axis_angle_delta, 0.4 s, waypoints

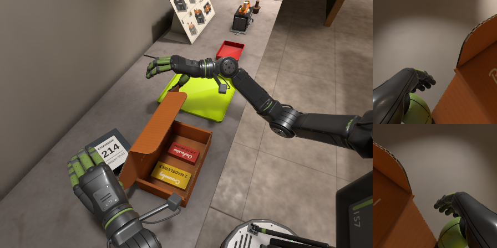R 657 -259 206, 70 40 -60, 52 30 80, 84, tips 13 -3 124, 21 96 125, 4 96 125, -13 97 122, -27 94 107. L 649 64 202, 72 -36 -59, -53 26 -81, 84, tips 13 3 124, 21 -96 125, 4 -96 126, -12 -97 122, -28 -97 106. Base. Camera 367 166 645, 26 -55 -79, -91 -41 -2

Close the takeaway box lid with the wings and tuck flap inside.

right position: -2.9 1.1 0.0; rotation: 0.88 0.16 0.44 0.1; gripper: 8.4; thumb: 0.3 0.1 0.1; index: 0.0 0.0 0.0; middle: 0.0 0.1 0.0; ring: 0.0 0.0 0.0; little: -0.1 0.3 -0.2
left position: -2.9 -1.2 0.1; rotation: -0.98 0.13 -0.12 0.1; gripper: 8.4; thumb: 0.2 0.0 0.0; index: 0.0 -0.1 0.1; middle: 0.0 0.0 0.0; ring: 0.0 0.0 0.0; little: 0.0 0.0 0.0
base: 0.0 0.0 0.0
